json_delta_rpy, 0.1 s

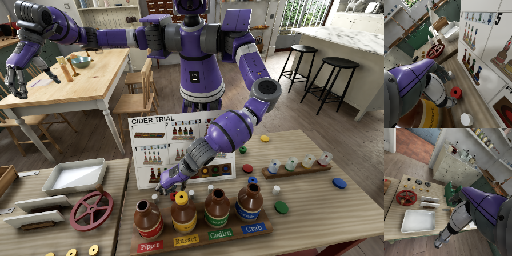R 516 -395 410, 0 0 -100, 100 -6 0, 96, tips 15 -12 123, 21 106 124, 4 106 125, -13 107 122. L 558 69 71, 0 0 -100, -44 90 0, 48, tips 15 -15 124, 24 -78 125, 6 -78 125, -10 -40 66. Base. Camera 871 262 643, -74 -26 -62, -30 95 -4

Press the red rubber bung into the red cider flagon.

{"left": {"position": {"x": -0.9, "y": 0.4, "z": -4.9}, "grip": 0.49}}
